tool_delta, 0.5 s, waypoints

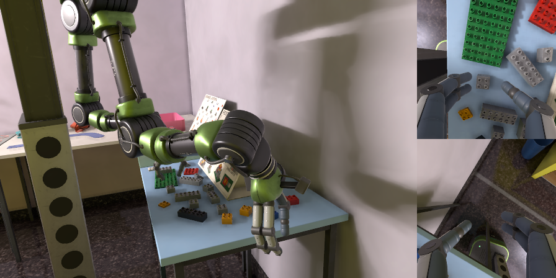R 119 349 508, 16 98 -13, -56 -1 -83, 52, tips 0 -35 145, 12 34 146, -12 34 146. L -178 424 1076, -6 99 10, 95 3 30, 51, tips 0 35 146, 12 -34 147, -12 -34 147. Base. Camera 492, -2 26 97, 100 6 0

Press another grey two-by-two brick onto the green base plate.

R500500500500500500501t500500500i500501500m500501500 L488495505500501501501t500500500i500500500m500500500 B500500500
